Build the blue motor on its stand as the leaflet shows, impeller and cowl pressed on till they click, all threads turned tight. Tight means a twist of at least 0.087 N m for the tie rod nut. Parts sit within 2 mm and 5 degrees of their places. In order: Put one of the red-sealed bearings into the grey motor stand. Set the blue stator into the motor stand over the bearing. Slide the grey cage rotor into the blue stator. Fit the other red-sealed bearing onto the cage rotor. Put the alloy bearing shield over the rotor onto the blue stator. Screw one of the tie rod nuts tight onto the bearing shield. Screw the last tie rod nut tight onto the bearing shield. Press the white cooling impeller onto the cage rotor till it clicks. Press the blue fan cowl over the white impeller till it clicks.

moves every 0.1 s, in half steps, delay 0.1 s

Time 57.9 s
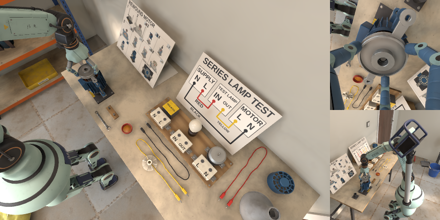C564 R404670385499600499579501562079t500449646i538523646m460524646e377564316

hold
hold
hold
R498500501500498500500
R498502501i458472478m543469477
R498506501
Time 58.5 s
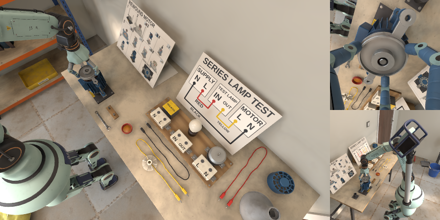C564 R403671385499600499578501562079t500449646i538523646m460523646e377564316

R500510500
R500510500
R500510500
R500510500
R500510500
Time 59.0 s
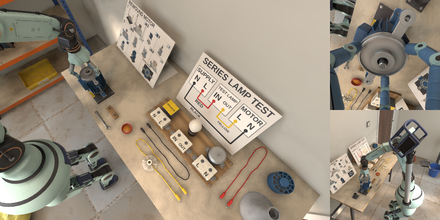C564 R403674385499600499578501563079t500449646i538523646m459523646e377565317

R500510500502500499500
R500510500
R497510499i459471478
R497510499
R500500500
